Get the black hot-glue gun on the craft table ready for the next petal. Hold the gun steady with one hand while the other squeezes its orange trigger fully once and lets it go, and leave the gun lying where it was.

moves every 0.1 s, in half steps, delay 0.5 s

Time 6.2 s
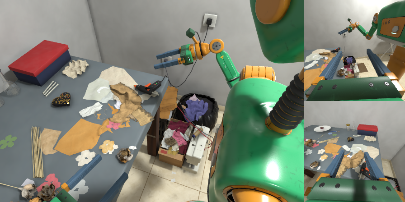C548 R503627415409539512516507598064e584631374 L477620303558507581581489442080e489606239

R480578538498526473500e444498508
R481574534497522477500e443496504
R482568528498516484500
R485560520499510490500
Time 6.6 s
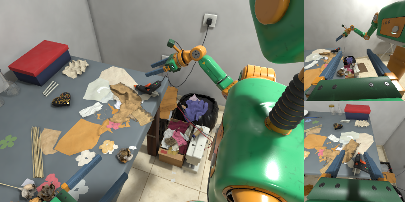C548 R496646426423558526535504594061e577631376 L477620303558507581581489442080e489606239

R490540513
R497516506
hold
hold
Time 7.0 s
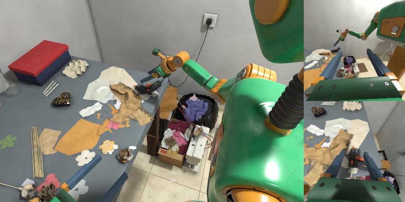C548 R491662433439571536549498587061e566630378 L477620303558507581581489442080e490606239

hold
hold
R488518496493498495482
R475538492485496490500
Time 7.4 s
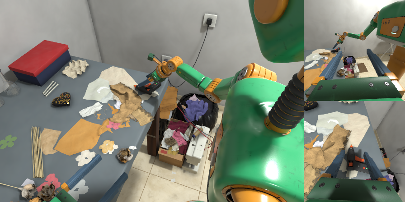C548 R489670435442572538552497586061e561630378 L477620303558507581581489442080e490606239

R472548498
R475548502496500497500
R483540506
R489528506
R495514503
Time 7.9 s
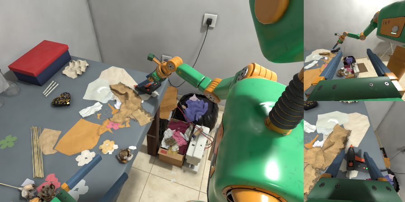C548 R488671435443574536551497586057e559629379 L477620303559507581581489442080e489606239

R500504500
R502500498500500500500
R502498498500500500460
R502498498500500500460
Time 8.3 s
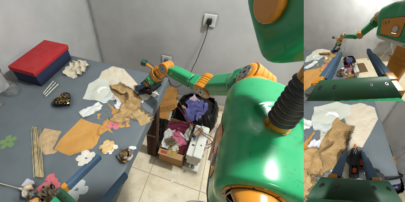C548 R482681436446578532550500586043e550624380 L476620303558507581581489442080e490606239

R502500498500500500460
R502500498500500500490
R502496498500500500490 L504500503
R503476496500500500490 L510502516
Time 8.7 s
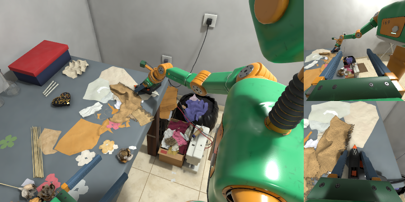C548 R481683437445577532550500587043e547622381 L477620303559507581581489442080e490606239

R503452494 L516504531500498498500
R504426484498500500500 L524506542499496496500
R506410473494498501500 L527508551497494493500
R506408460484496502500 L526508556495492491500
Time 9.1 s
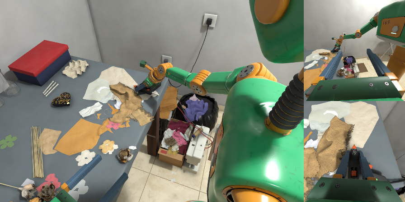C548 R481682437445577532550500587029e547622381 L477620303559506581581489442080e490606239

R503416454473492502500 L525510562494490489500
R501428452467490503500 L527510565494488487500
R503438452463490505500 L527512565494486485500
R505444450463490503500 L527512563492486485500
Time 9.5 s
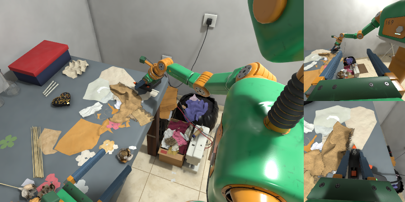C548 R481674436446578532550500586029e551624381 L479621309558506581581487443080e490608239

R506448446463490503500 L527510563492486485500
R506450444463492503500 L525510562492486485500
R506450444463492503500 L525510562492484483500
R504452444463490503500 L525510562492484483500
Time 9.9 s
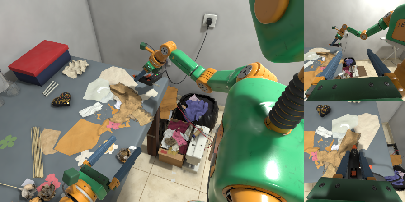C548 R482657427444581517547515587029e553621384 L484623322553505584583479449080e492611239

R505454442463490505500 L525510564492486485500
R507456442463490505500e497480510 L523510564492486485500
R507458442463490503500e501480510 L523510564492486483500
R509462443463490503500e501484510 L523510562492484483500
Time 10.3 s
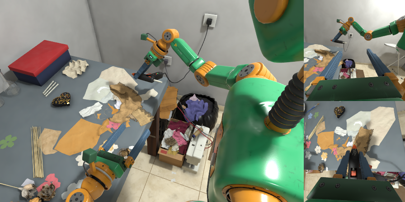C548 R483647418442581493542538582029e551616387 L490625336546504589584467458080e493615242

R507464442463490503500e501488506 L521508562492484483500
R508466445463492503500e501492504 L520508558492486485500
R508468449463492503500e500494502 L518508553494488487500
R507472451465492503500e502496502 L517506549496490489500
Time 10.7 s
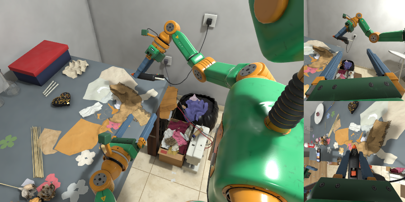C548 R484638407442575469537558572029e549613389 L495627350537504593583454469080e493618248

R507476455469492503500e504500501 L516504545497494493500
R509480453473494502500e510510499 L512504540
R509484453480494501500e515514496 L511504534498498500500
R507490467488496500500 L507502519
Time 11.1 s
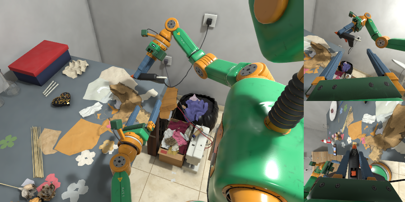C548 R485631396443564448532575557029e550611390 L499629363529506596580443480080e492619256

R503494482
hold
hold
hold
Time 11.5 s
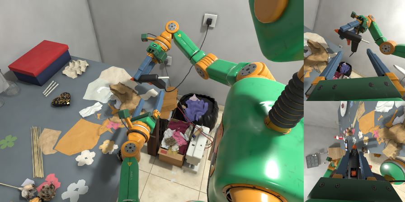C548 R487627387445550433529587541029e552612390 L502631374525506597577439484080e493620265

hold
L503498496
R503498494 L503498494
R503498492
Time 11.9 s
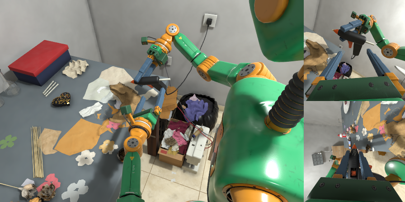C548 R487626383446546429528589536029e553613390 L503631376524507597577438485080e493619267

hold
hold
hold
L506500511504508503493
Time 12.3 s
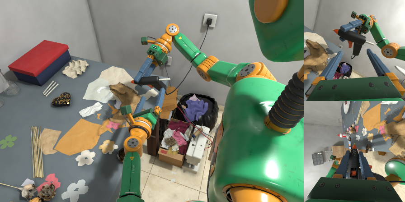C548 R487626383446546429528589536029e553613390 L503631376524507597577438485080e493619267

L513500524507516505488
L515502533509518505500
R502498498 L517502535510516503500
L519500535506510503500
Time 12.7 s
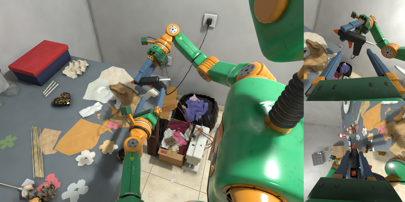C548 R487626382446546429528589537029e554614390 L503631376524507597577438485080e493619267

L517500535
L513500532500500500500
L511500524
L506500511
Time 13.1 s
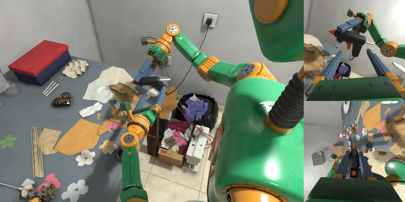C548 R487626382446546429528589537029e554614390 L504631381532504595577441476080e496621274

L504500503
hold
L501498496500500500487
hold
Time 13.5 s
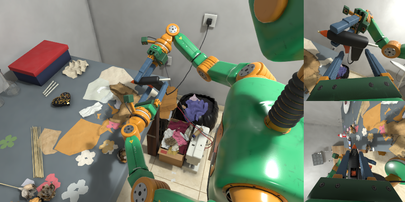C548 R487626383446546429528589537029e554614390 L508632389537501593576443470068e501620285

hold
hold
L503498496500500502487
L505498495
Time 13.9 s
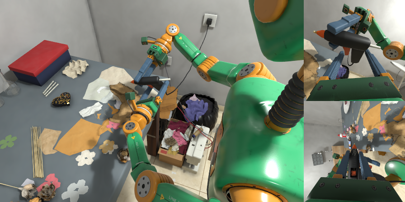C548 R487626383446546429528589536029e553614390 L508632391537501593576442471068e503619287

L505496493500498500490
L505494493500500500490
L507494493502500500490
L505496495502500500490
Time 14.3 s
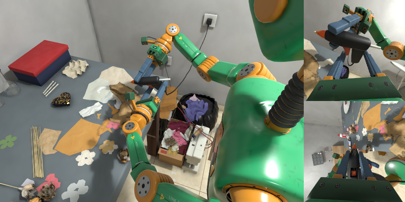C548 R487626383446546429528589536029e553614390 L508632391537502593576442471055e503619288

L505498497500500502490
R503498496 L503498496500500502490
L501498496500500500490
L501498496500500500490
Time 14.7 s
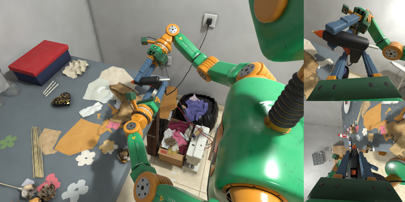C548 R487626382446546429528589536029e553614390 L509631391537502593576442471045e502619287

L503498496500500500490
L499500496
L496504497500500500510
L492506499500498500509
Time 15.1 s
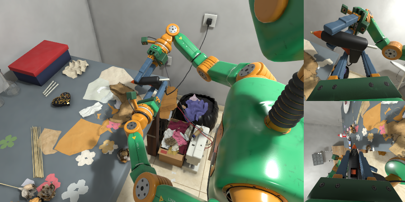C548 R487626383446546429528589536029e554614390 L510631390537502593577443471040e502619286

L496502499500500498517
hold
hold
L503498496
hold
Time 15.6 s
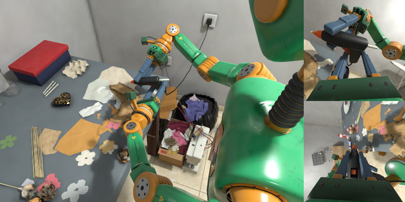C548 R487626382446546429528589536029e554614390 L509632391537502593577443471051e502619287

L493498477
L485496451
R498502512506502499500 L476492428502500502503
R497508534516504498500e498472514 L472488417502500502508e463502422
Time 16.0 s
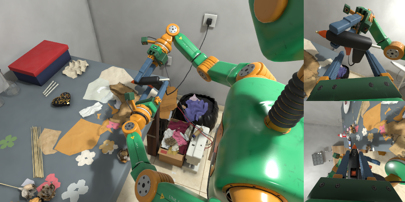C548 R487626383446546429528589536029e554614390 L508632391537502593576442471068e503619288

R497516548527506498500e501466518 L471484413
R498524552533508497500 L472482415500502500504
R499528550537508495500 L475480422
R499530550539508494500 L478478432
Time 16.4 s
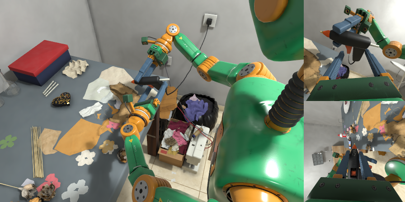C548 R487626383446546429528589536029e554614390 L506632387537502593576442471068e500620283

R498532552539508494500 L485482453
R498534554539508496500
R498540556539510496500
R497544558539510496500
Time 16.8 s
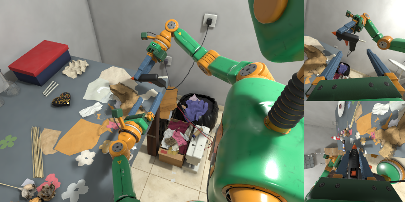C548 R486629392445557439530582549029e554609393 L500629370536502593577443471080e493620266

R498544556539508496500
R498546554539508494500
R498550554539508494500
R500552553539508496500
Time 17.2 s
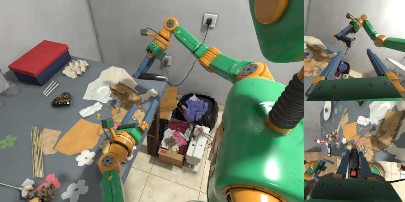C548 R485636403445573459535565568029e555607394 L496626360537502593577443471080e492618257

R501552551539508496500
R501554549539510494500
R501564549539508496500
R499576548535508495500
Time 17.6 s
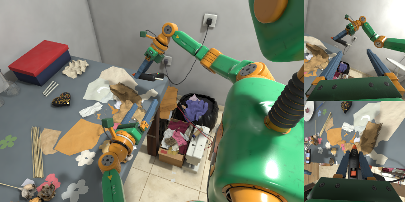C548 R484645415446582483541544580029e556608394 L496626361537502593577443471080e492618257

R500580538525506496500
R502574527514504498500 L501500496
R504562515
R503548507
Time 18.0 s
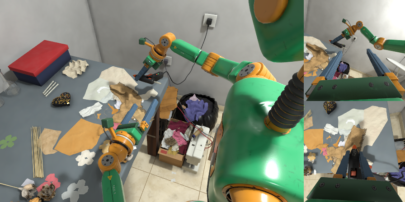C548 R484657426448585508546520586029e558611392 L496626361537502593577443471080e492618257

R502536500 L503498496
R502528498502500498514
R503518496
hold
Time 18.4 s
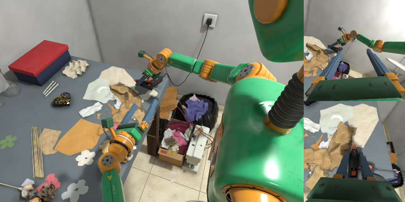C548 R483673434450583525549504587029e554616389 L496626361537502593577443471080e492618257

hold
hold
R509480495
R518458489500500500504
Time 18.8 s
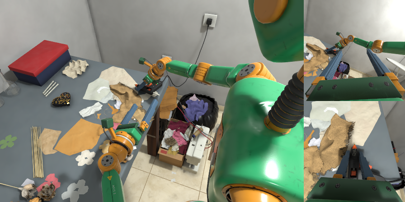C548 R483682436450583526549503587032e549617386 L496626361537502593577443471080e492618257

R531436482e570508519
R538422477500500500519
R540416478
R538416475500498500515
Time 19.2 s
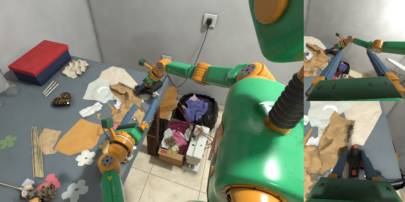C548 R483683436451583526549502587043e548617386 L496626361537502593577443471080e492618257

R536424477
R532432478500498500500
R522454485
hold
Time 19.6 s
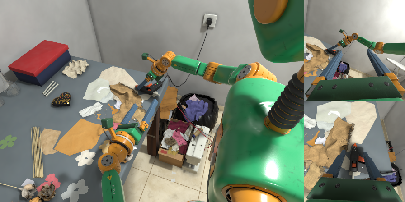C548 R488671433451583526550502587065e561617390 L496626361537502593577443470080e492618257

hold
hold
hold
hold
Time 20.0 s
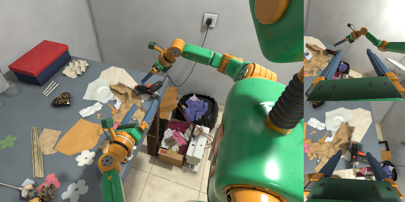C548 R496656429451583526550502587080e573611394 L496626361537502593577443471080e492618257

hold
R504496499
hold
hold
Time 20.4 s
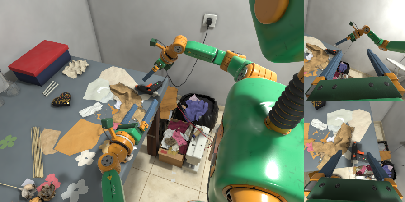C548 R497654428451583526549502587080e574610394 L496626361537502593577443471080e492618257

hold
hold
hold
hold
hold
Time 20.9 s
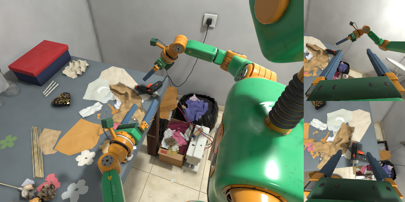C548 R497653429451583526549502587080e574609394 L496626361537502593577443471080e492618257

hold
hold
hold
hold
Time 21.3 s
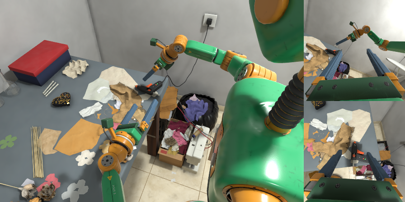C548 R497653429451583526549502587080e574609394 L496626361537502593577443471080e492618257

hold
hold
hold
hold
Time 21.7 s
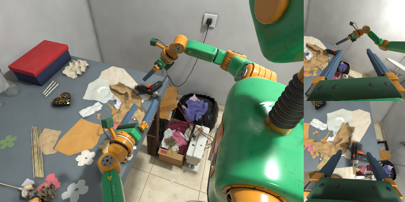C548 R497653429451583526549502587080e574609394 L496626361537502593577443471080e492618257

done
